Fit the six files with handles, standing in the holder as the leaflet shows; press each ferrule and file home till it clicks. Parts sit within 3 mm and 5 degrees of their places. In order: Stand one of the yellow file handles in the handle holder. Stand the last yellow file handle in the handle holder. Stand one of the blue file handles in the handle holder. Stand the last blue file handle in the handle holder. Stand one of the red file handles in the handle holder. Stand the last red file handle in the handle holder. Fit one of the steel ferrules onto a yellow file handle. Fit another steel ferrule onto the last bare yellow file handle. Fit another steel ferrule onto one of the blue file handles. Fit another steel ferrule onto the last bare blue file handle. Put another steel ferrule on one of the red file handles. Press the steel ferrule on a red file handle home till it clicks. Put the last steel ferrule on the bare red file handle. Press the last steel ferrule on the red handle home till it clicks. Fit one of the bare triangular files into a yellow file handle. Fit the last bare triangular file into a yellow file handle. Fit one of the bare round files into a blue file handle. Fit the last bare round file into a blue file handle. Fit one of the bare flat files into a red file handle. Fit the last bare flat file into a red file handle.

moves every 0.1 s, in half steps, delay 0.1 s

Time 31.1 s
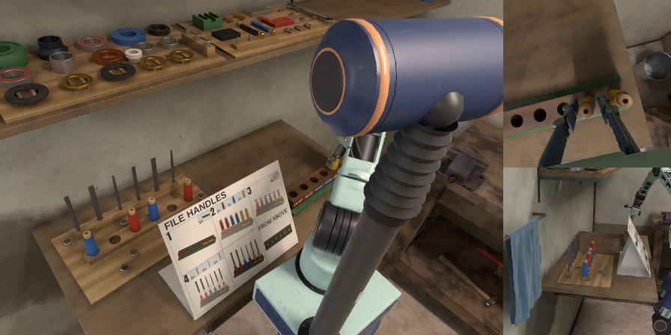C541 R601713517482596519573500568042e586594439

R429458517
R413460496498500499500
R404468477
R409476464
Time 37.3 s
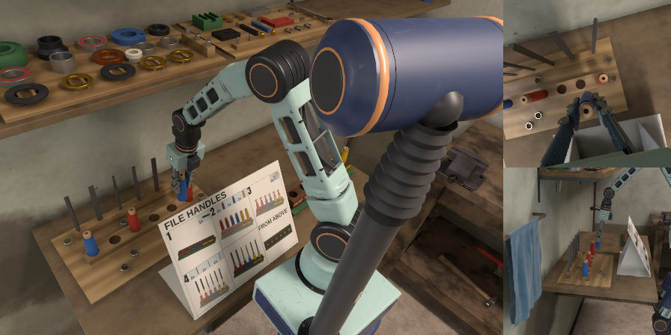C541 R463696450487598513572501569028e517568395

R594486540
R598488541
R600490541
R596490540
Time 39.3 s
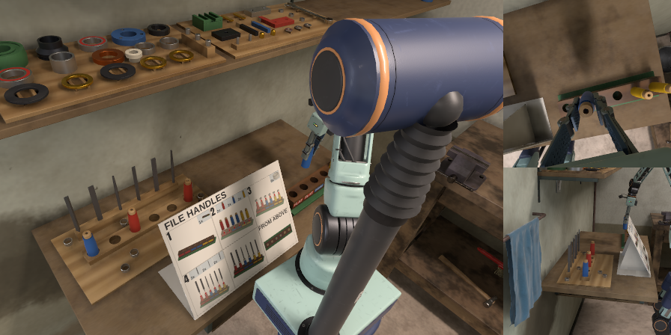C541 R571690496488599512573501569028e561568418

R587526537
R576536531503502499500
R554546522
R528546511
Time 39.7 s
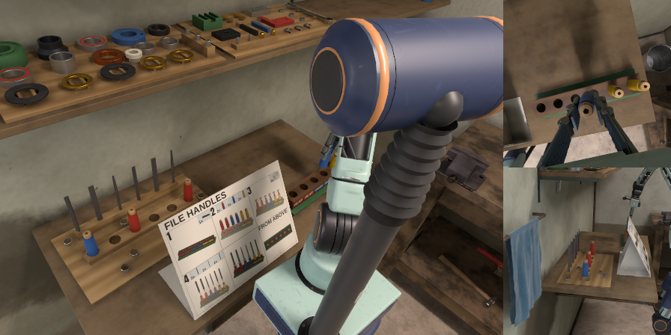C541 R589696504488599512573501568028e570576427

R507530504
R501512503
hold
R498502499
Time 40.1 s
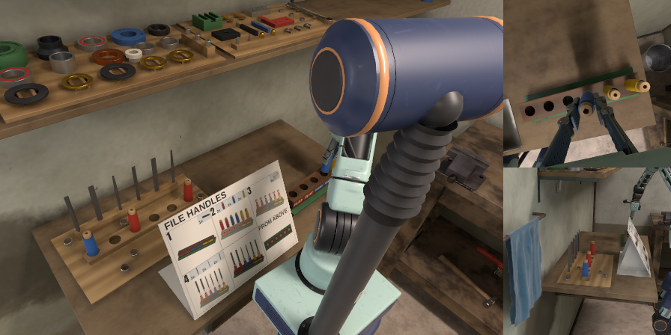C541 R592702505488598513573500568028e573580431

hold
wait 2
R500506500
R501514498
R500520500
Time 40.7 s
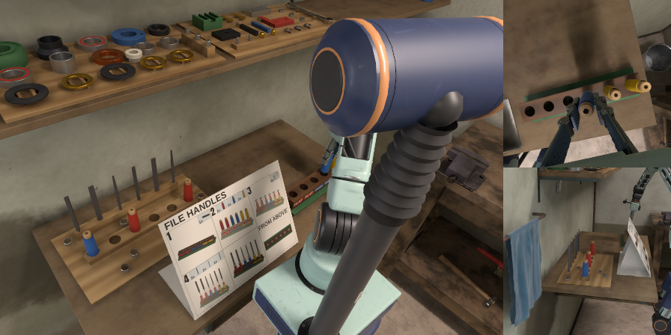C541 R591703505488598513573500568028e573580431

R500522500
R500530500
R500540500
R500542500
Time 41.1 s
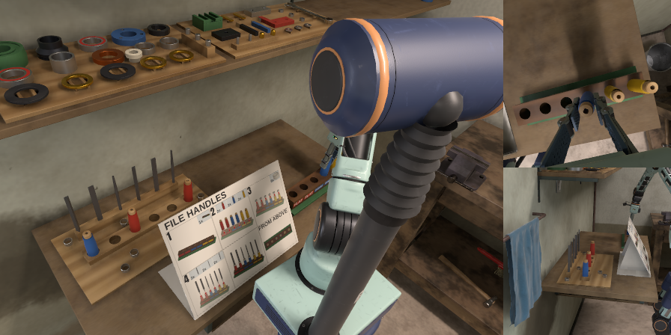C541 R591708505488598513573500568028e574583433

R500532500
R500520500
R500508500
hold
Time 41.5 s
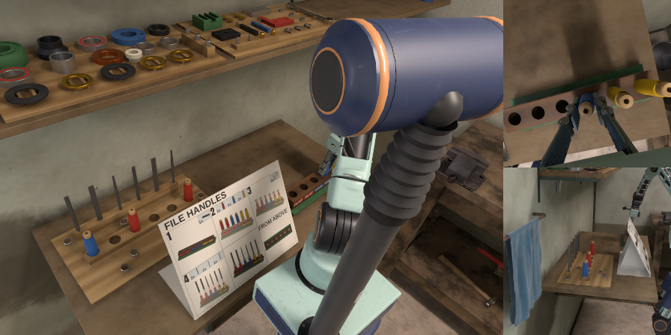C541 R591715505488599513573500568028e575586436

hold
R500502500500500500512
hold
R500502500
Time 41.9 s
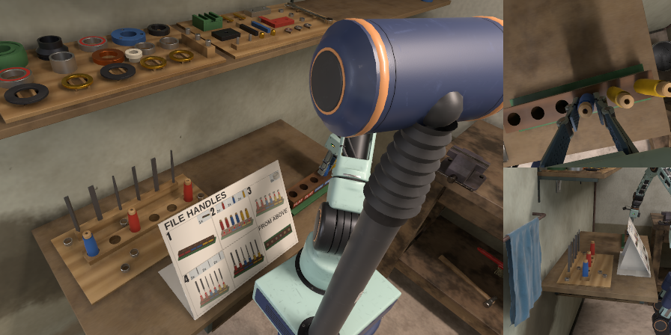C541 R591716505488598513573500568035e575586436

hold
R492492506
R478478516
R456464524
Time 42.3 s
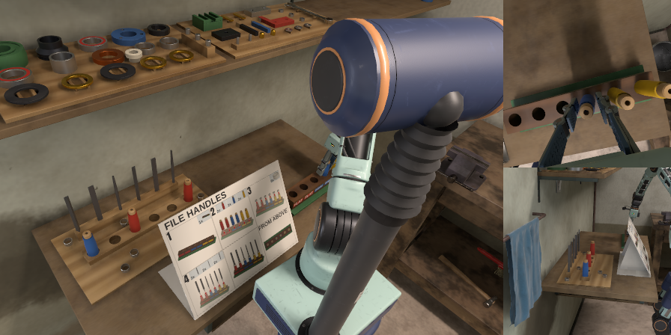C541 R590715506488598513573500568041e575586436

R433452524e450482492
R415450510
R406460486
R406470467
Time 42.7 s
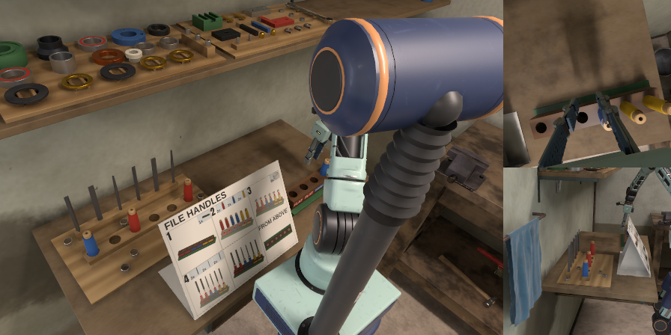C541 R574705509488598513573500568041e565582434

R404474453
R404480445
R408486440
R411488439
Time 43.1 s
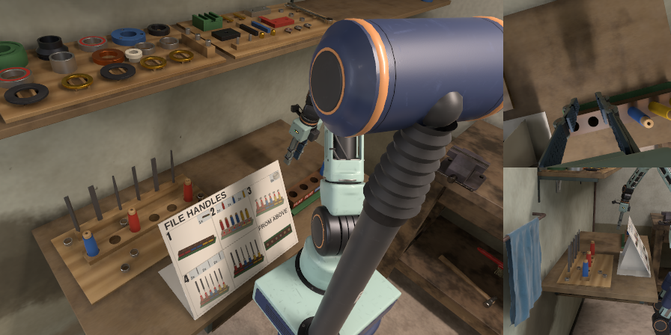C541 R553700498489598513573499568041e555573425

R411488439
R411490437
R412492435
R414494434
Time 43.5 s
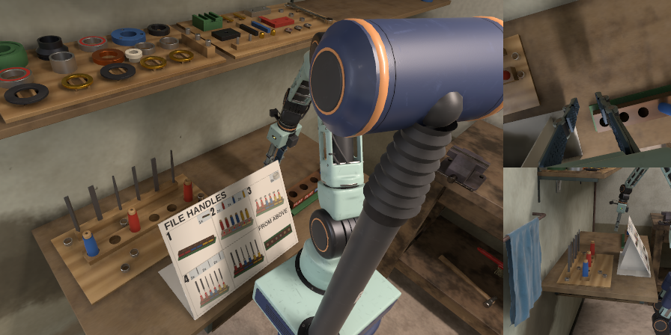C541 R533697484489598513573499568041e547567414

R414494434
R414494434
R414494434
R413496431498498499508
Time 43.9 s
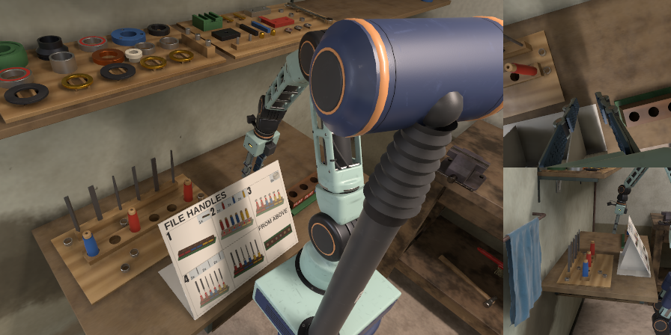C541 R514696469488598513573499568041e541563404

R413496431
R414496434499498502500
R414496434e469498460
R416498434e466500462
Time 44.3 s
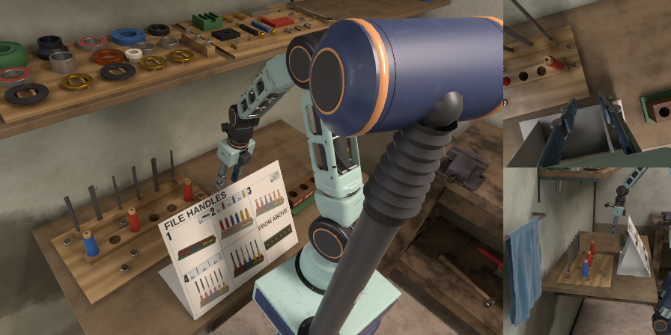C541 R495695454488598513572500569049e535561395

R411498431e467502466
R416498434500500500500e470504471
R415498432
R414500434
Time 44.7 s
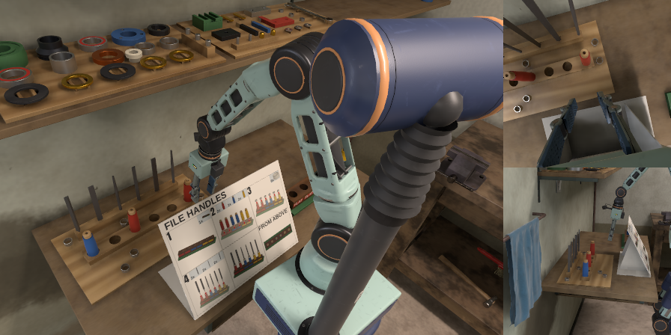C541 R476694439488598513572499569049e527561387

R414502434
R414502434
R411504431
R413504433
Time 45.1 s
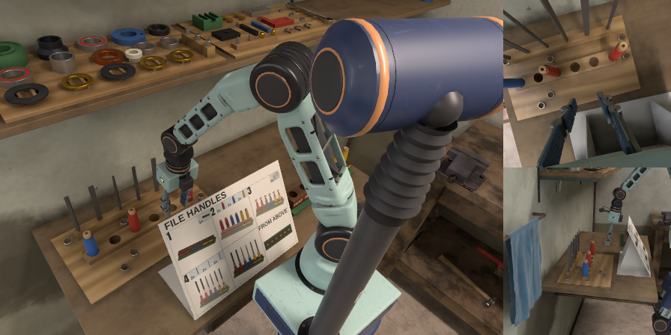C541 R456695423488598513572500569049e519564380

R414506436
R414508436
R411512437
R410516441
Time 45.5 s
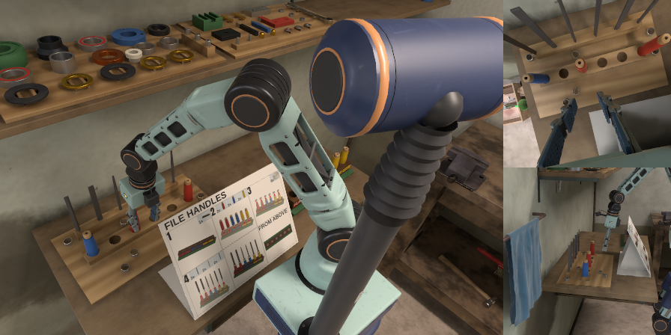C541 R437696409488599513572500569049e508570374

R408522440
R409530449
R409540462e438564477
R422544481
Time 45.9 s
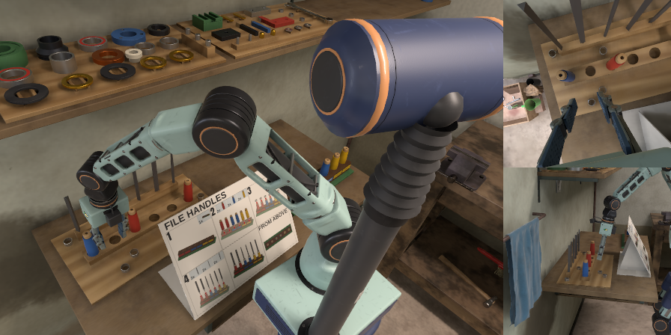C541 R417702396489599512572500569049e496580368

R442542502
R466530514
R484516511
R496504507
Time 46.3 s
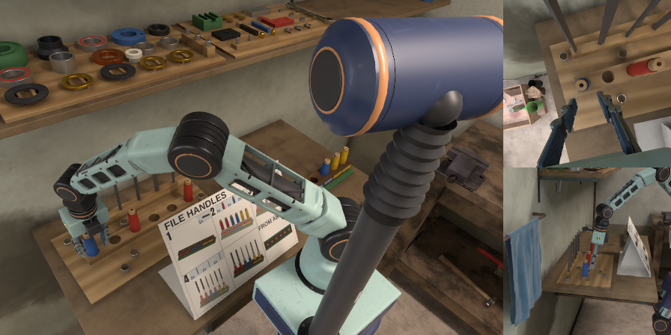C541 R406710396489599512572500569049e485593367

hold
hold
hold
R487514515
